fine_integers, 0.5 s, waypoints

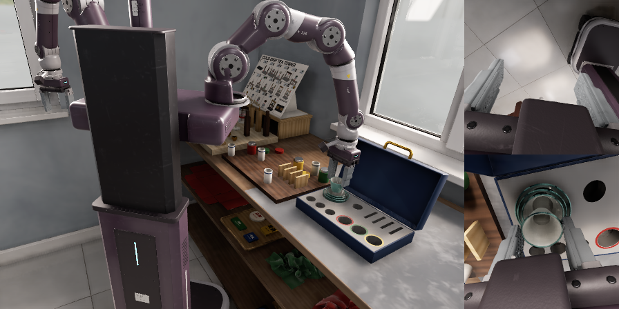R 203 -556 110, 0 1 -100, -73 -69 -1, 52. L 203 517 258, 0 0 -100, 0 -100 0, 94. Base. Camera -825 -400 645, 89 19 -42, 22 -97 3
20343,-55565,10989,-28750,12383,16,5230,20345,51652,25792,31406,0,-20,9400,0,0,0

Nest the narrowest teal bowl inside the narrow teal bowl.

20331,-55620,8597,-28793,12384,39,4240,20329,51628,25806,31406,-1,-14,9400,0,-2,-1
